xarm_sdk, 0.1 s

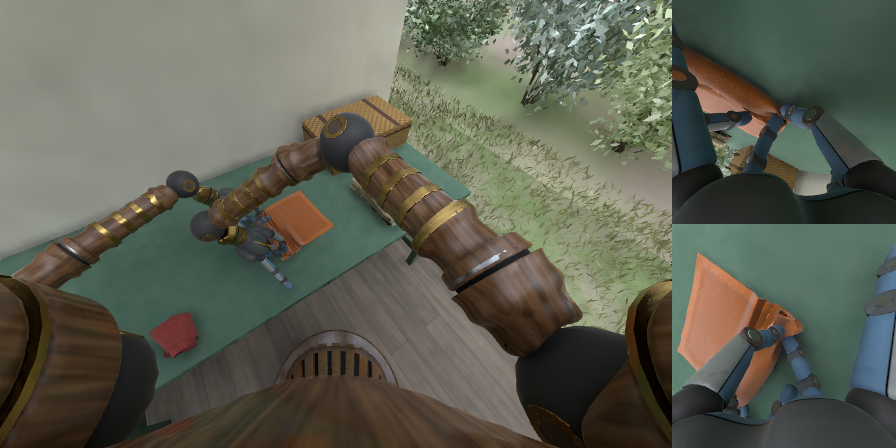R 476 209 823, 19 -46 -87, -34 80 -50, 2, tips 0 -12 182, 143 0 160, 0 10 182, -146 0 157. L 624 332 821, 19 -46 -87, -34 80 -50, 3, tips 0 7 180, 146 0 158, 0 -16 182, -146 0 158. Base. Head 0 56. Camera 105 7 1555, 56 0 -83, 1 -100 0
right.set_servo_cartesian([476.3, 208.9, 823.4, -150.3, 0.2, -157.2])
right.set_gripper_position(11)
right.move_thumb(0.0, -12.4, 181.7)
right.move_index(143.2, 0.0, 160.1)
right.move_middle(-0.2, 9.6, 181.7)
right.move_ring(-145.7, 0.1, 157.3)
left.set_servo_cartesian([624.0, 331.7, 821.3, -150.3, 0.1, -157.1])
left.set_gripper_position(15)
left.move_thumb(0.0, 7.2, 180.0)
left.move_index(146.0, -0.1, 157.6)
left.move_middle(-0.4, -15.8, 181.5)
left.move_ring(-145.8, 0.0, 157.6)
base.move(0.0, 0.0, 0.0)
head.move(0.3, 56.1)

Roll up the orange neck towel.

right.set_servo_cartesian([477.2, 205.9, 821.5, -150.1, 0.1, -157.2])
right.set_gripper_position(0)
right.move_thumb(0.0, 1.8, 174.0)
right.move_index(139.7, 0.0, 163.2)
right.move_middle(-0.2, -7.6, 172.0)
right.move_ring(-140.1, 0.1, 162.3)
left.set_servo_cartesian([625.1, 329.3, 819.4, -150.0, 0.1, -157.1])
left.set_gripper_position(0)
left.move_thumb(0.0, -2.1, 173.9)
left.move_index(140.0, -0.1, 162.6)
left.move_middle(-0.4, 3.0, 171.9)
left.move_ring(-138.8, 0.0, 163.1)
base.move(0.2, -0.2, 0.0)
